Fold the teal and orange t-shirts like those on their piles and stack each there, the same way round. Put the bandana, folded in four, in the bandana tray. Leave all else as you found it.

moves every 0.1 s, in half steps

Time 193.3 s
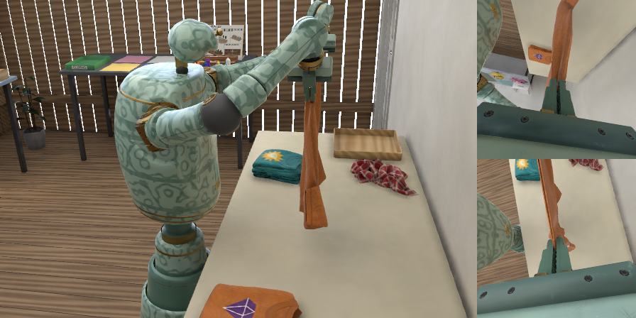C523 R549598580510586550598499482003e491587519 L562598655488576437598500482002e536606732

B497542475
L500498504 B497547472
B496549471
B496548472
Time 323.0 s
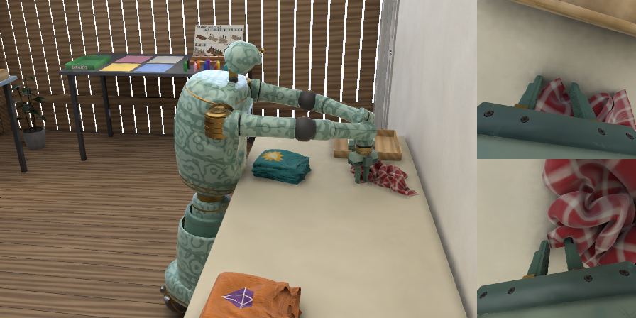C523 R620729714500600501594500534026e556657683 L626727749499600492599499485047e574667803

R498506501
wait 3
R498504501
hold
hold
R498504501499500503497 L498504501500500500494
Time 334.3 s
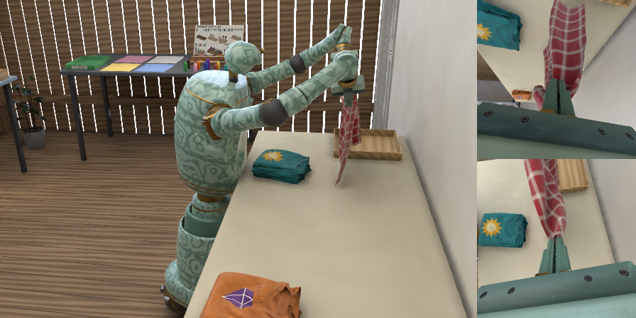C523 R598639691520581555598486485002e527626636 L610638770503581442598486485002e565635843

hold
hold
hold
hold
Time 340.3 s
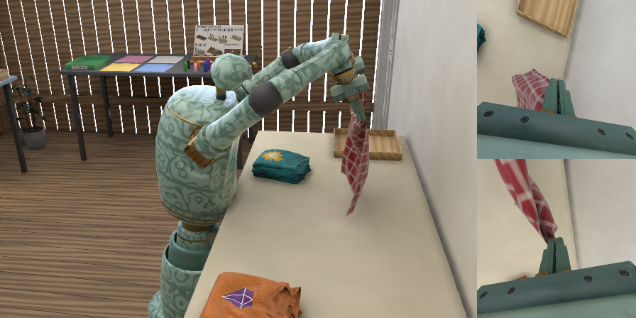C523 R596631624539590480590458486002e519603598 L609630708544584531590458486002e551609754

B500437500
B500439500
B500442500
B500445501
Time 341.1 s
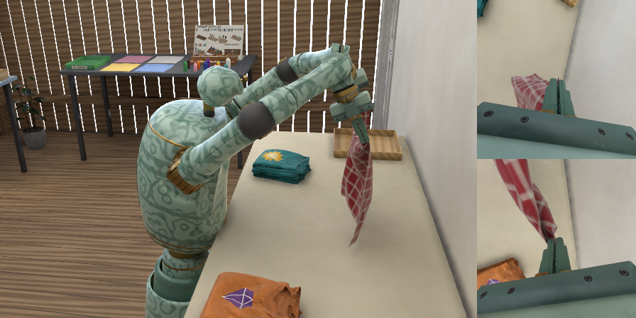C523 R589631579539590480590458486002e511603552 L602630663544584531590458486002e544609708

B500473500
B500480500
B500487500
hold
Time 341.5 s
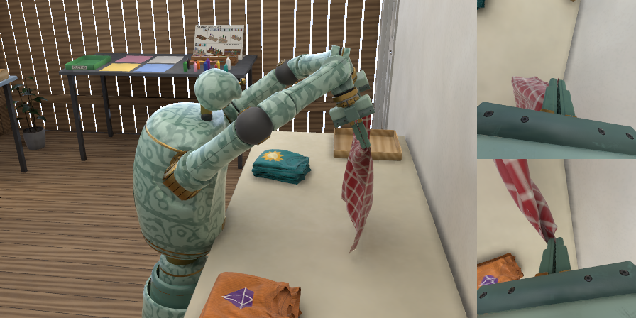C523 R588631571539590480590458486002e510603543 L600630656544584531590458486002e542609699

hold
hold
hold
hold
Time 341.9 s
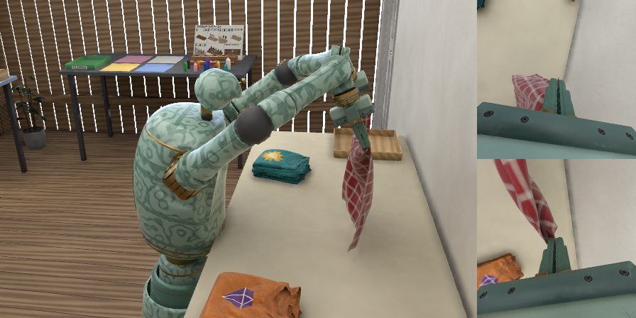C523 R588631572539590480590458486002e510603543 L601630656544584531590458486002e542609698

hold
hold
hold
hold
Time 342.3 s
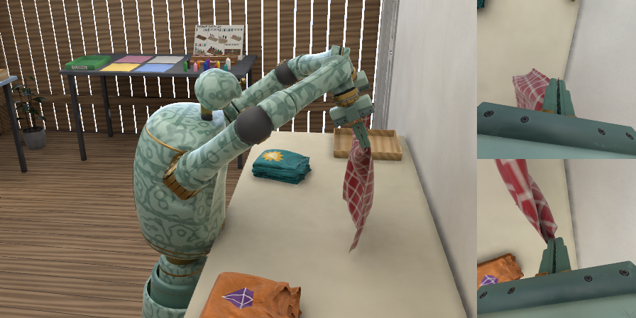C523 R588631572539590480590458486002e510603543 L601630656544584531590458486002e542609698

hold
hold
hold
hold
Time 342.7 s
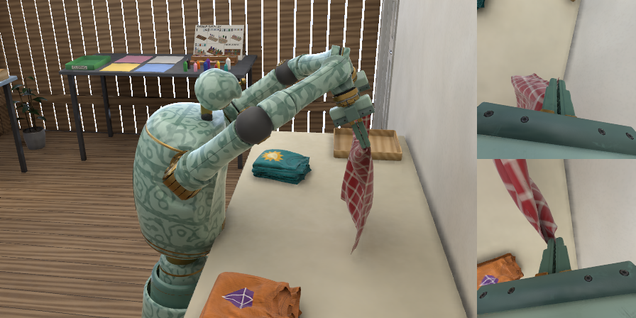C523 R588631572539590480590458486002e510603543 L601630656544584531590458486002e542609698

hold
hold
hold
hold
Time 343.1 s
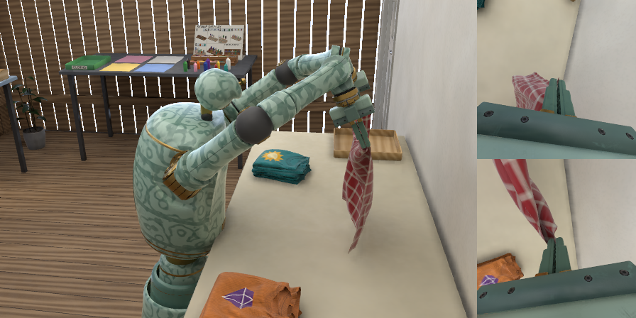C523 R588631572539590480590458486002e510603543 L601630656544584531590458486002e542609698

hold
hold
hold
hold
hold
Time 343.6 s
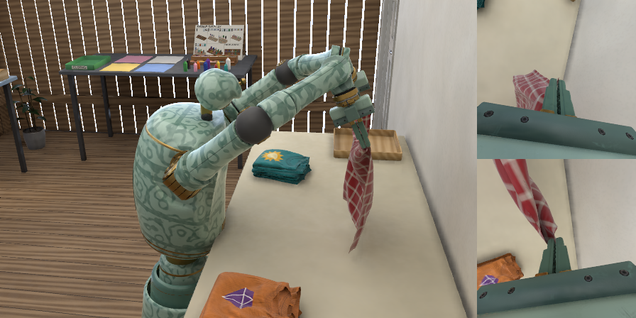C523 R588631572539590480590458486002e510603543 L601630656544584531590458486002e542609698

hold
hold
hold
hold
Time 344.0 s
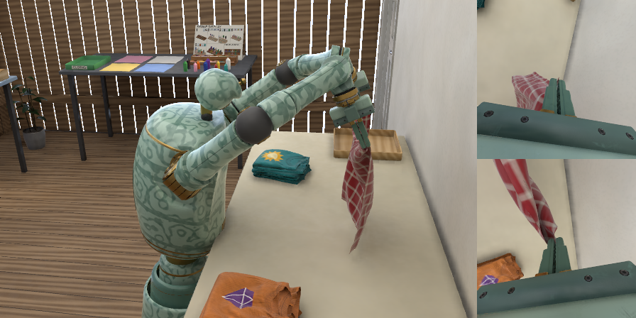C523 R588631572539590480590458486002e510603543 L601630656544584531590458486002e542609698

hold
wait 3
R497498499 L499498503
R499498496 L500498504
R498498494 L499498507
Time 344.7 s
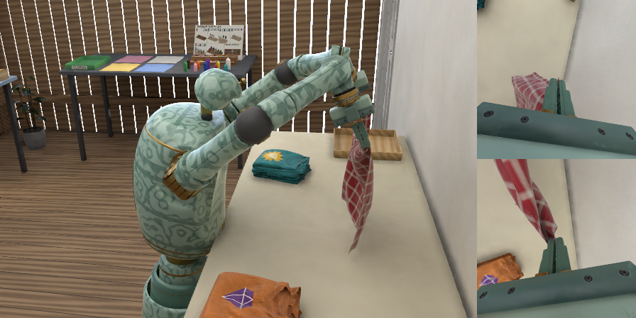C523 R588631571539590480590458486002e510603542 L601630657544584531590458486002e542609699

R497498493 L499500507
R497498493 L501500508
R497498493 L501498508
R497500493 L499498507
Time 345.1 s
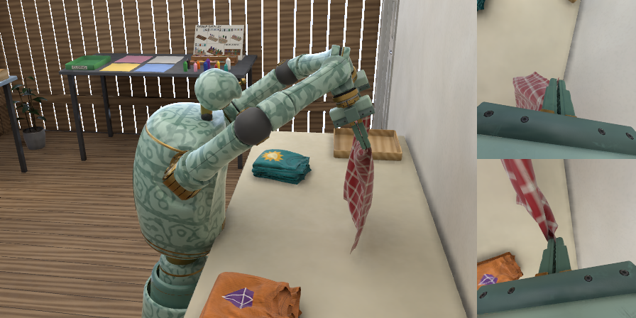C523 R587631570539590480590458486002e509603541 L601630658544584531590458486002e543609700

R497498493 L499498507499500498500
R498498494 L500498506
hold
hold
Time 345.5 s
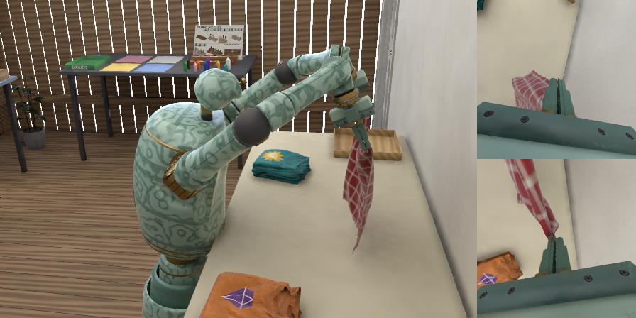C523 R587631569539590480590458486002e509603541 L601630659545584531589458486002e543609701

hold
hold
hold
R497498499 L497498499
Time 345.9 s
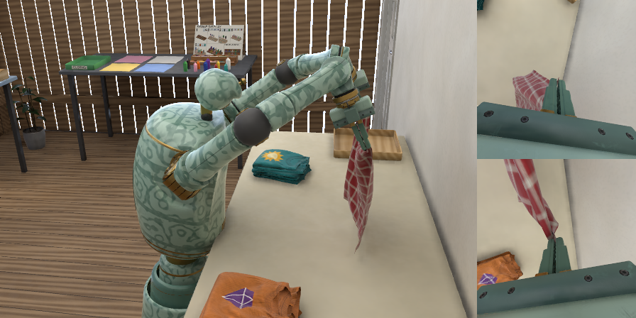C523 R587631569539590480590458486002e509603541 L601630659545584531589458486002e543609701

hold
hold
hold
hold
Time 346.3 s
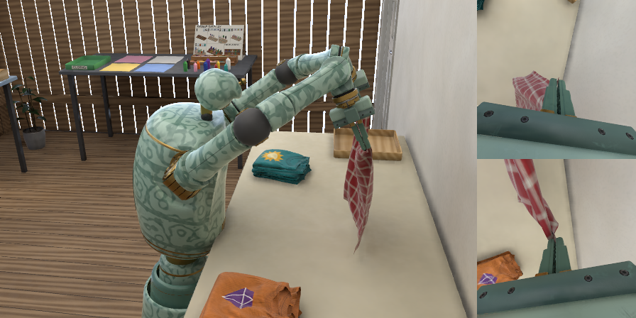C523 R587631569539590480590458486002e509603540 L601630659545584531589458486002e542609701

hold
hold
hold
hold
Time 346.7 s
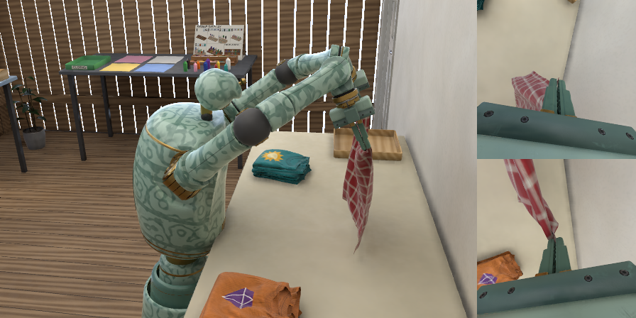C523 R587631569539590480590458486002e509603540 L601630659545584531589458486002e542609701

hold
R526498496499500498500 L526500496499500498500
R556498490500500496500 L556500490500500496500
R581504487500500494500 L581504487500500494500
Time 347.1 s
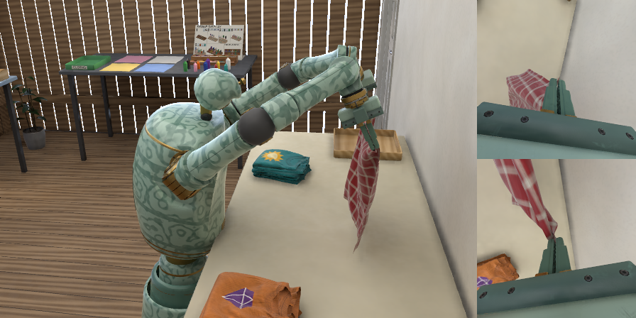C523 R595631567540589480589457486002e512604544 L609630658545584531589457486002e545612697

R589504486498500490500 L588504484499500492500
R577504489498498490500 L577506487498500490500
R559506491498498490500 L558508490500500489500
R535510495 L535510495
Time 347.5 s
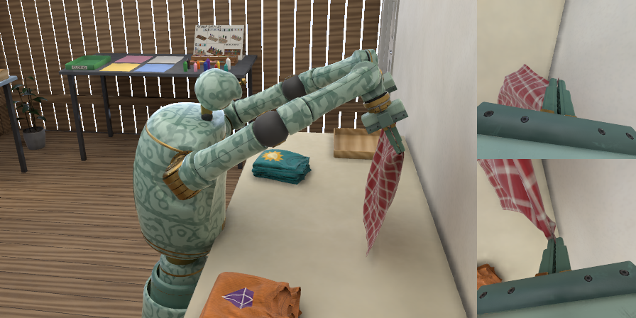C523 R610633565545587480587452487002e521609553 L624632656549582530587453487002e547619682

R514516499499500498500 L514518499501500497500
R498528501500500506500 L498530501502500506500
R488544503501500513500 L488544503501500513500
R481550501503500514500 L482548503500498515500
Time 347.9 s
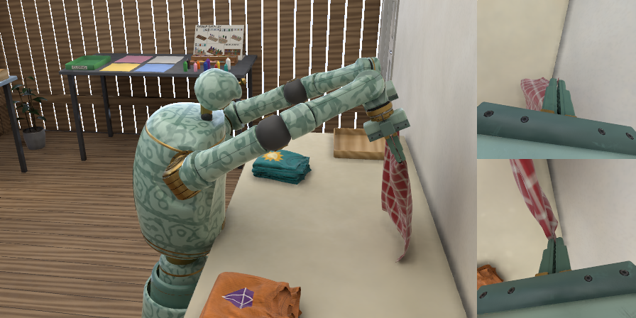C523 R610641565540589480589457487002e523612553 L624640656545584531589457487002e549622682

R474548504504500516500 L474548504499496513500
R460544507504500516500 L459544506499492513500
R448544510504500516500 L447542508497490514500
R435544509504500516500 L435544511495490515500
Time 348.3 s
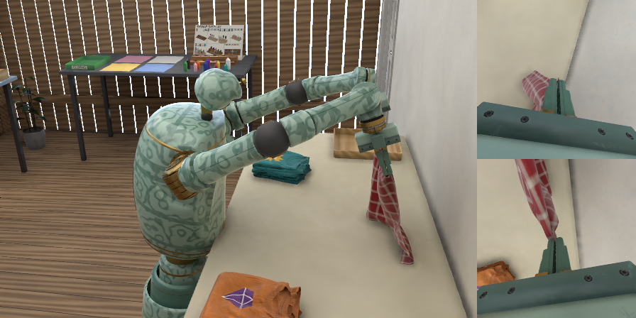C523 R601651567530594482594468486002e521614547 L615650657535588532594465492002e551625690

R428544509505500517500 L429544511497490514500
R427544512507500517500 L425544513497490514500
R427546512507500517500 L425544513495490515500
R431548510505498517500 L430546513495488515500
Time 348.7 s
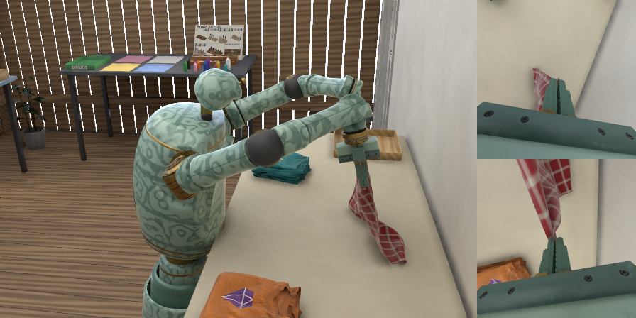C523 R586661569519597486597479485002e516615537 L600660659525592532597474500002e550624703

R435548511505498517500 L435546511498488516500
R440548511505500517500 L439548509499488513500
R441548509504500516500 L441548509499488513500
R444548510504500516500 L441548509499488513500
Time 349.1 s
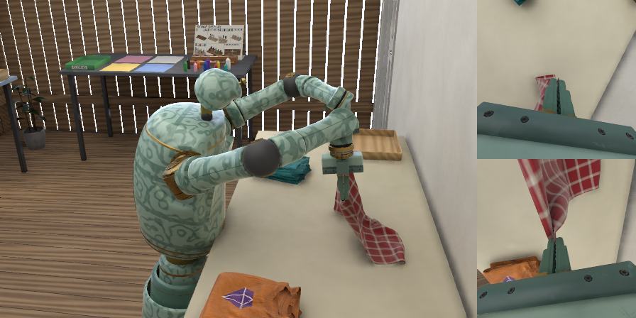C523 R573672571508599489598490485002e514619530 L587671661513594532598483508002e549623709

R444550510506500515500 L441550509498488512500
R445552509506500515500 L444550510498490512500
R445552509504500516500 L443550508499490513500
R445550509504500516500 L445550507501488513500
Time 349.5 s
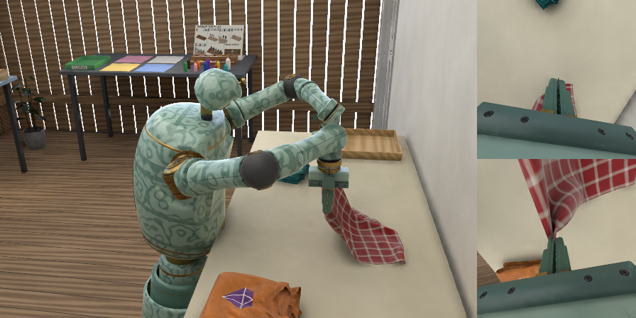C523 R561684573497600492599502485002e513625525 L575682663503595532598492516002e549626714

R445550509503500514500 L445548509500488511500
R445550509503500514500 L445548509498488512500
R445548509505500513500 L445548509497488510500e505530517
R447548508504500511500 L447550508499488509500
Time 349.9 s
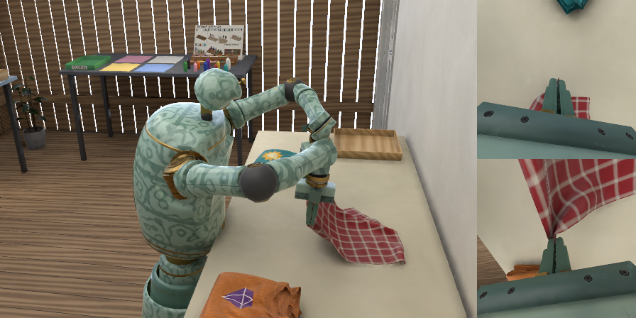C523 R549695575488599496598511486002e512631521 L563694665494595531597498525002e550630717

R447550508504502511500 L447548508499490509500
R447550508504502511500 L445548509497488510500
R449548507504500511500 L447548508497488510500
R450546509504500511500 L449546507499488509500
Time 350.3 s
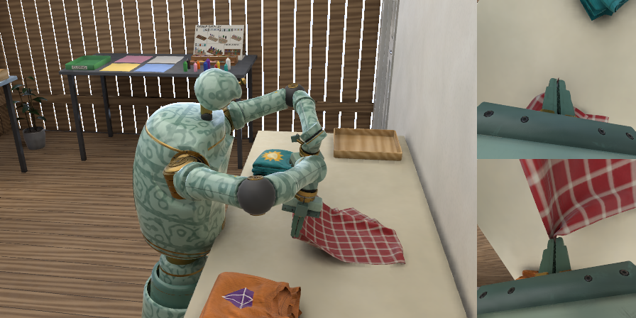C523 R538705576480598499597519485002e511638518 L552704667485594530594505533002e550637720

R452544509504500511500 L449542507499488509500
R454540508504500509500 L452538509499490507500
R454536508503500507500 L454538508499490507500
R455534507503500507500 L455534507498488505500
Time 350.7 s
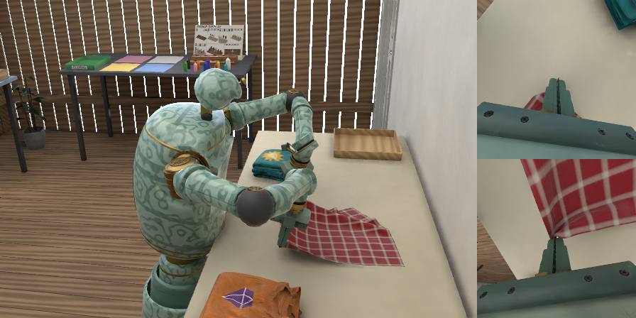C523 R528714578474597501596526486002e510644515 L542713668478594527591510540002e551642723

R457532506505502507500 L457530506495488504500
R460530507504502505500 L459528506495490504500
R462526507503500503500 L461526505497490503500
R472520505503500503500 L470520506499492503500
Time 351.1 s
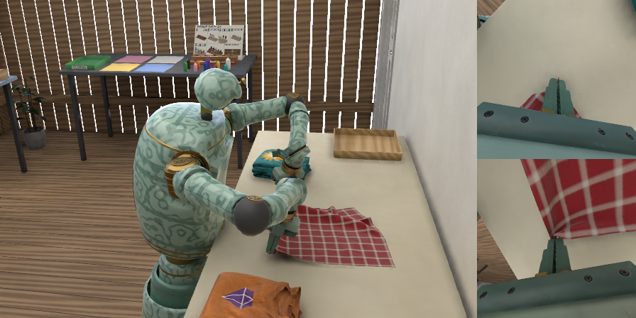C523 R520721579471596504595529486002e508650513 L533719669474594523587513547002e550647726

R480512504 L480512504498494501500
R490506502 L490506502
hold
hold
hold
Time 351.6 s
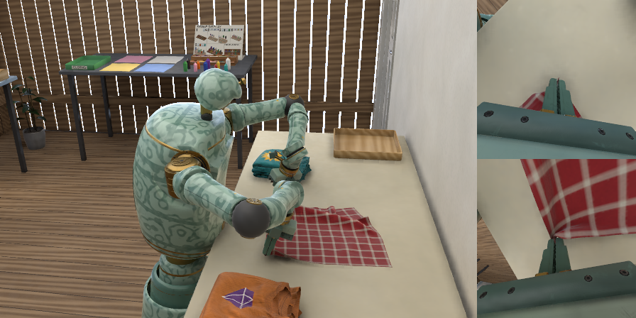C523 R518722580470595505594530486002e507651513 L532721669473594522587514548002e550649727

R498498501
R496500501 L498500501
R492506501501500502500 L492504501
R484510502 L484510504
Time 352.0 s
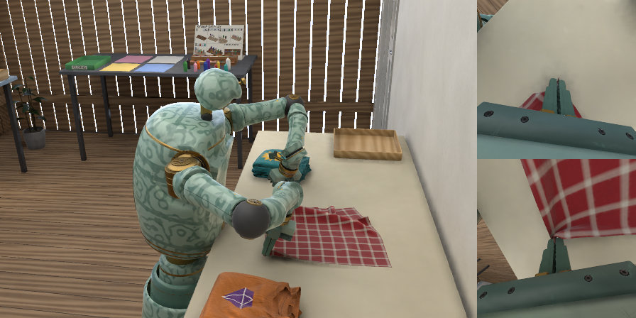C523 R517723580469595505594531486002e507652513 L531721670473594522587514548002e550649727

R482512503 L481512506
R480514504 L481512506e499518507
R480514504 L483512505
R483514505500500500512 L484512504500500500512
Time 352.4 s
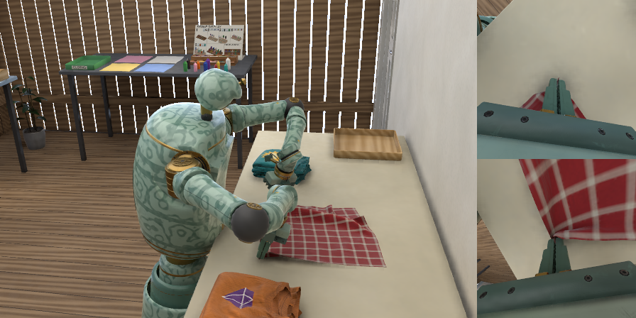C523 R513726581470595505594531486003e506654512 L527724670473594522587514548002e549652728

R488506503
R494500500500500500510 L496500501501500502515
R494496500 L499496503
R490496502 L497494503
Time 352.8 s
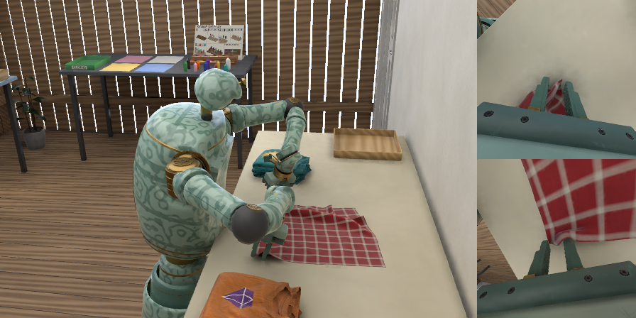C523 R511726581470595505594531486024e506655512 L526725671472593522587514548026e549653728

R490496502
R490496502 L497496503
R487496501 L494494507
R486496501 L488492509
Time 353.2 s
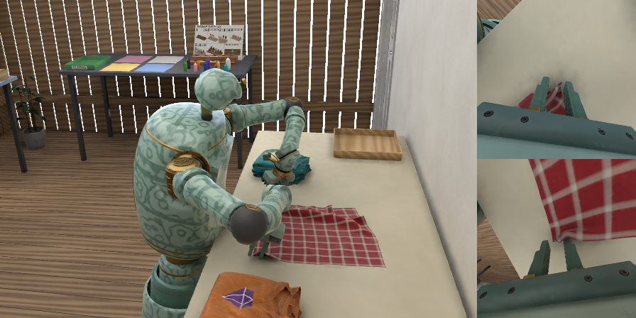C523 R509725581470595505594531486024e506654512 L525723672472593522586514548026e549652729

R484494502 L487488512
R483490500 L488484513
R487486501 L494482513499500498500
R494480500499500498500 L498478512497500497500
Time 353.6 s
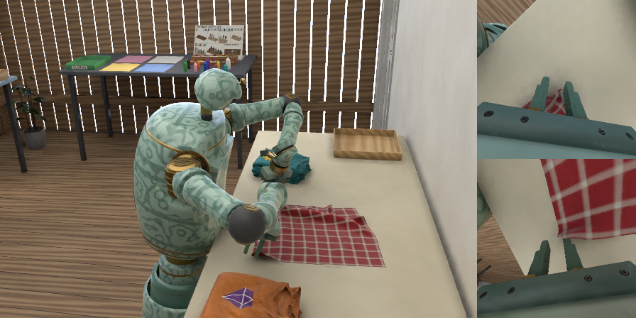C523 R506723581470595505594531486024e504654511 L523720675473594522587514548026e547650732

R506470498498500494500 L507472508495502493500
R514462497499500492500 L514466503494506491500
R524452495498500490500 L523460499494506490500
R532448494498500490503 L531458496493506488500
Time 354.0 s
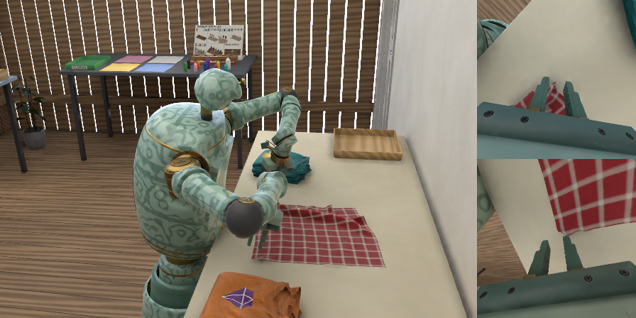C523 R510714580476597504596524485024e503649510 L527712675481596518589510544026e545645736

R538452493498500490500 L535464495493506488500
R543460494499500492500 L536472494493506488500
R545474493497500493500 L536482494494506491500
R545490493497500493500 L536492494495508493500
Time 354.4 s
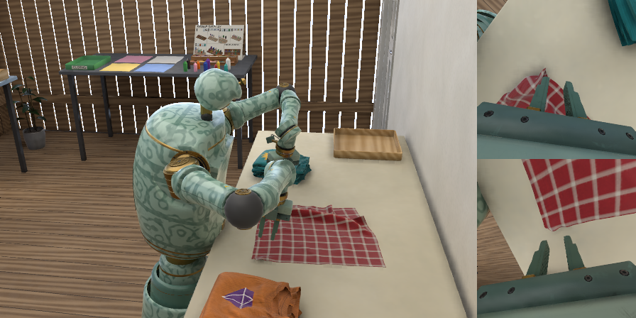C523 R520707579482598502597518485027e503643511 L535707674489598514592505540026e543641738

R547498494499500492500 L538498493496508495500
R549500493499498492500 L539500491497506497500
R553500494500498494500 L539502491495506498500
R558500494500500494500 L542502492495506498500
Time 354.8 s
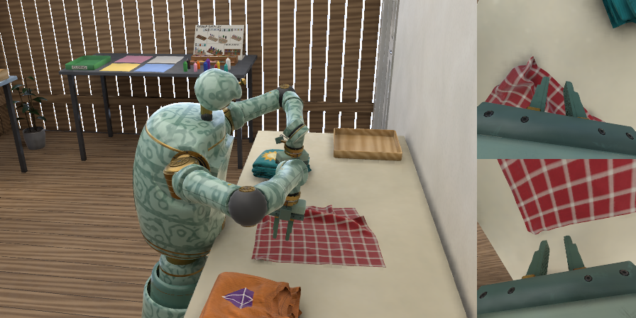C523 R531707578487599502598513486027e505643512 L544707672491599511594504535026e543643738

R561500495499500492500 L544500491497506497500
R564500494499498492500 L545500489497506497500
R567502495500498494500 L547502488494506496500
R571502495499500492500 L549504489494506496500
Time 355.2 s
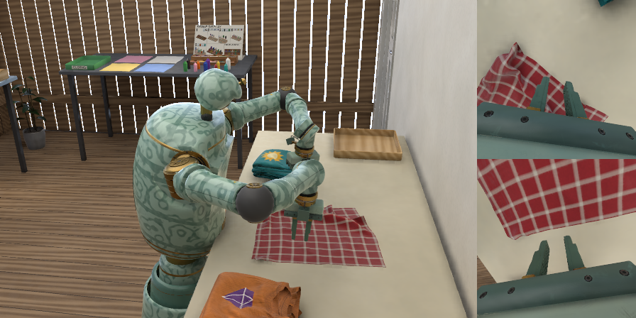C523 R546708577492600501599508486027e510642516 L555708670494599508595504530026e544644736

R576504496499500492500 L549504489497506497500
R578504495499500492500 L551504486497506497500
R582506495499498492500 L554504485497506497500
R587506496499498492500 L556506484494506496500
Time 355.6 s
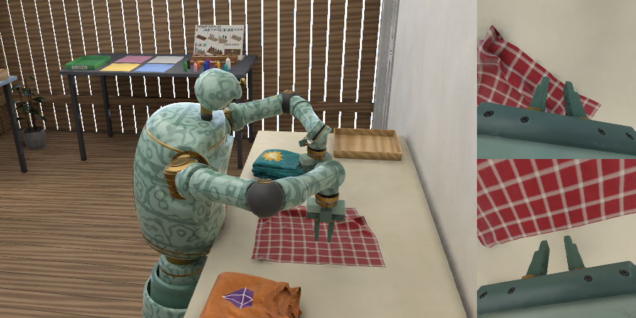C523 R563709576497600501599503487027e516642522 L566709667495600506597503526026e546647733

R588508495499500492500 L558508483494508496500
R593508495499500492500 L558510483497506497500
R595510496499498492500 L560510483497506497500
R599514495499498492500 L562512482494506496500
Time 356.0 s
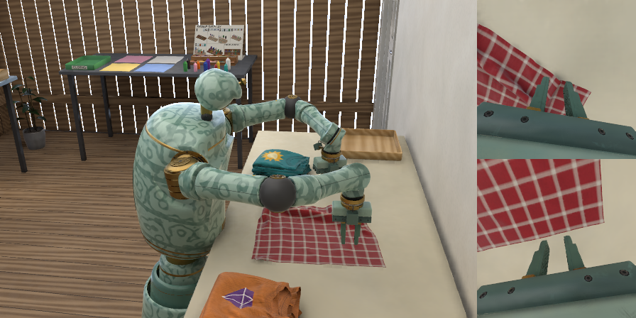C523 R584711575501600500599499488027e524644531 L580711663497600503598502521026e549650728

R604514495499500492500 L565512480494506496500
R602514496499500492500 L564512481497506497500
R583512497499500492500 L552512484497504497500
R558510499 L536508488497504497500
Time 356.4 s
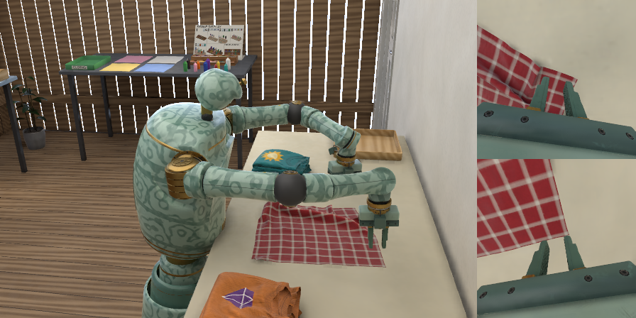C523 R603715574505600499599495488027e533649547 L592714660498600501599502517026e552654721

R530502499 L517502493
R509500501
hold
hold
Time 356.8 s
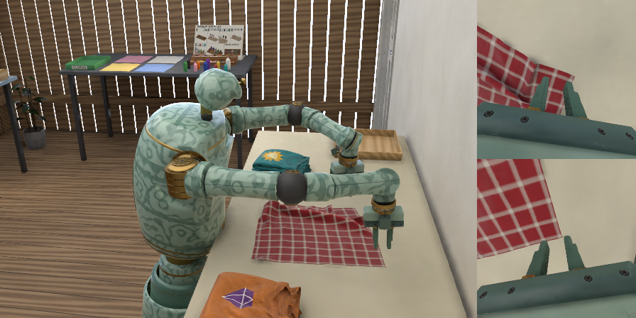C523 R606715574506600499599494488027e534650551 L593714659499600500599501516026e553655719

R499506498500498500500 L510506498499500498500
R501514497501496502500 L521514494499502498500
R501522497500494504500 L529522491
R500526496500492506500 L531526492499504498500
